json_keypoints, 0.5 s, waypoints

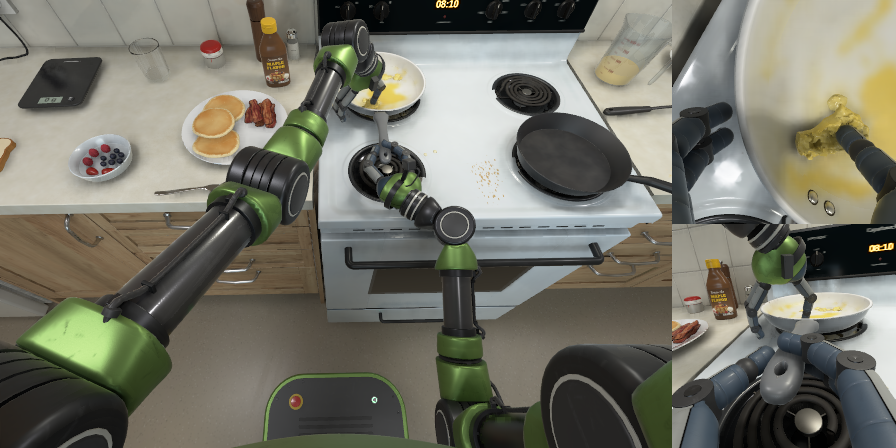R 611 -117 74, 98 19 -2, 19 -98 0, 10, tips 0 -15 144, 12 3 145, -12 21 146. L 804 -72 31, 20 10 -98, 50 -87 1, 84, tips 0 52 146, 12 -49 147, -12 -49 147. Camera 101 -2 609, 51 -1 -86, -2 -100 0
{"right": {"points": [493.3, -140.6, 75.8, 608.1, -102.6, 73.5, 614.0, -132.2, 73.6], "thumb": [0.0, -15.4, 144.4], "index": [11.5, 3.4, 145.0], "middle": [-11.5, 20.5, 146.3]}, "left": {"points": [780.2, -84.1, 148.3, 829.8, -117.4, 31.9, 777.5, -27.0, 30.6], "thumb": [0.0, 52.2, 145.6], "index": [11.5, -49.4, 146.7], "middle": [-11.5, -49.4, 146.7]}}

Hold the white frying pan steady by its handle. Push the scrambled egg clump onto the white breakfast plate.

{"right": {"points": [493.5, -141.0, 75.4, 609.2, -107.7, 73.1, 613.1, -127.3, 73.1], "thumb": [0.0, -7.1, 141.1], "index": [11.5, 5.7, 146.3], "middle": [-11.5, 6.8, 141.7]}, "left": {"points": [780.3, -84.4, 146.2, 818.5, -98.5, 29.2, 787.5, -45.0, 29.0], "thumb": [0.0, 30.0, 145.4], "index": [11.5, -26.7, 146.7], "middle": [-11.5, -26.7, 146.7]}}
